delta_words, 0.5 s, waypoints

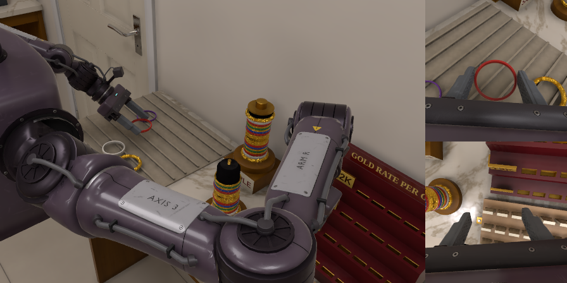R 203 628 587, 2 96 27, 79 15 -60, 78. L -181 716 1011, 76 64 -14, -18 0 -98, 65. Base. Camera 797, 3 61 79, 100 -5 0

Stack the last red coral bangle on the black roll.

R right 1 L right 92 up 100 near 104 cw 5 close 3 B500500500
